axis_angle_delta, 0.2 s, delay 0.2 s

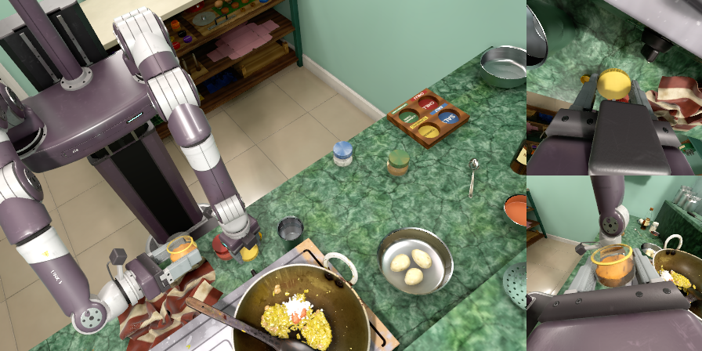R 521 3 279, -13 97 -22, 91 20 37, 63. L 496 130 73, 0 0 -100, 22 -97 0, 57. Base. Camera 1008 33 1050, -56 22 -80, 55 82 -16

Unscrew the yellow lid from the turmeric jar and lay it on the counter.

right position: 1.7 0.2 0.7; rotation: -0.41 -0.91 0.00 4.7; gripper: 5.5
left position: 0.1 -0.1 -6.1; rotation: -0.01 -0.08 -1.00 10.3; gripper: 7.6
base: 0.0 0.0 0.0
